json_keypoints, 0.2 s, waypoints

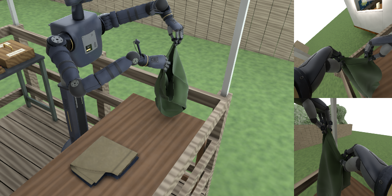R 620 26 480, 3 70 -72, 89 31 34, 0, tips 17 51 120, 23 59 126, 4 54 124, -13 52 121, -28 53 109. L 629 126 574, 11 -12 -99, -97 22 -14, 0, tips 15 -56 118, 22 -61 127, 2 -58 126, -13 -51 121, -28 -53 110. Base. Camera 1187 -1194 1224, -39 71 -59, 87 49 2
{"right": {"points": [616.1, -57.3, 565.7, 611.0, 23.1, 476.3, 628.8, 29.3, 483.1], "thumb": [17.5, 50.5, 119.9], "index": [22.8, 59.4, 125.9], "middle": [3.8, 54.2, 123.7], "ring": [-12.9, 51.7, 121.5], "little": [-28.0, 53.5, 109.4]}, "left": {"points": [615.1, 141.0, 692.3, 618.9, 128.6, 572.5, 638.2, 124.1, 575.3], "thumb": [15.2, -56.4, 117.9], "index": [21.8, -61.0, 126.7], "middle": [2.4, -58.2, 126.1], "ring": [-12.6, -50.7, 121.5], "little": [-27.8, -53.4, 109.6]}, "base": [0.0, 0.0, 0.000]}

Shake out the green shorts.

{"right": {"points": [616.3, -57.5, 562.9, 610.9, 23.2, 473.7, 628.6, 29.4, 480.5], "thumb": [16.5, 49.5, 119.9], "index": [20.8, 50.4, 122.9], "middle": [3.8, 55.2, 123.7], "ring": [-12.9, 57.7, 121.5], "little": [-28.0, 59.5, 109.4]}, "left": {"points": [614.7, 141.8, 695.0, 618.9, 129.0, 575.3, 638.2, 124.6, 578.2], "thumb": [20.5, -79.3, 102.1], "index": [19.7, -33.1, 113.7], "middle": [4.6, -44.4, 119.1]}}
